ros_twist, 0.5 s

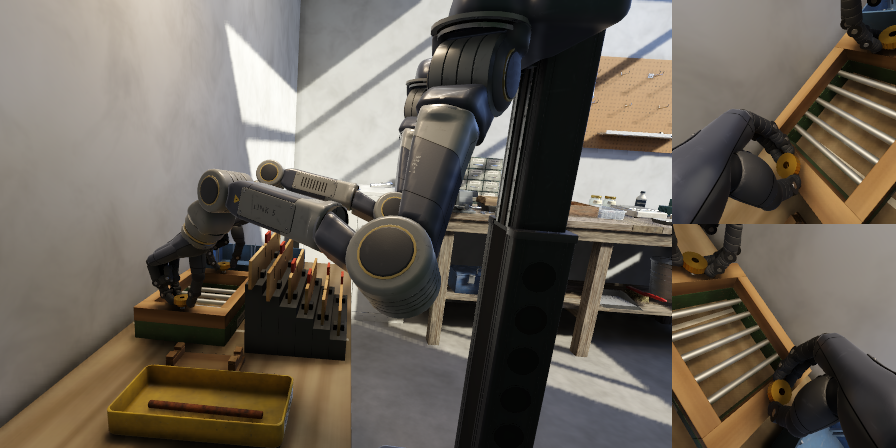R 538 -24 83, 0 0 -100, 88 47 0, 21, tips 14 28 124, 24 64 125, 6 65 125, -10 43 56, -22 42 51. L 532 177 82, -1 1 -100, -95 31 1, 21, tips 16 -31 124, 24 -68 126, 6 -66 125, -10 -43 56, -22 -42 51. Base. Camera 209 765 369, 9 -97 -21, -99 -10 7

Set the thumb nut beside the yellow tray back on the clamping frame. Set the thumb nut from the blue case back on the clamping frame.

right_twist: {linear: {x: 0.001, y: 0.001, z: -0.002}, angular: {x: 0.00, y: 0.01, z: -1.78}}
right_gripper: {position: 0.007}
right_thumb: {thumb_x: 0.002, thumb_y: 0.000, thumb_z: -0.001}
right_index: {index_x: 0.000, index_y: 0.000, index_z: 0.000}
right_middle: {middle_x: 0.000, middle_y: 0.000, middle_z: 0.000}
right_ring: {ring_x: 0.000, ring_y: 0.000, ring_z: 0.000}
right_little: {little_x: 0.000, little_y: 0.000, little_z: 0.000}
left_twist: {linear: {x: 0.004, y: 0.003, z: -0.001}, angular: {x: -0.02, y: 0.00, z: -1.77}}
left_gripper: {position: 0.006}
left_thumb: {thumb_x: -0.003, thumb_y: 0.001, thumb_z: -0.001}
left_index: {index_x: 0.000, index_y: 0.000, index_z: 0.000}
left_middle: {middle_x: 0.000, middle_y: 0.000, middle_z: 0.000}
left_ring: {ring_x: 0.000, ring_y: 0.000, ring_z: 0.000}
left_little: {little_x: 0.000, little_y: 0.000, little_z: 0.000}
cmd_vel: {linear: {x: 0.000, y: 0.000}, angular: {z: 0.000}}
